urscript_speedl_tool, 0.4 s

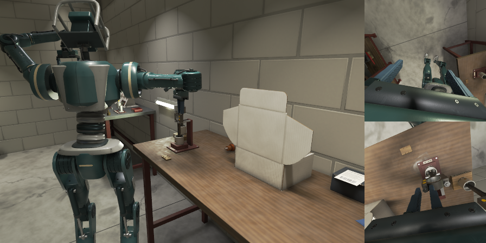R -13 273 1303, -1 100 -1, -44 1 90, 21. L -716 27 1478, 0 100 0, 100 0 3, 110. Base. Camera 516, 0 25 97, 100 2 0

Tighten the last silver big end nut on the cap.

speedl(in_tool([0.000, 0.000, 0.003, -0.01, 0.00, -1.22]), a=5) # right
rq_move(236) # right
speedl(in_tool([0.000, 0.000, 0.000, 0.00, 0.00, 0.00]), a=5) # left
rq_move(0) # left
set_base([0.000, 0.000, 0.000])
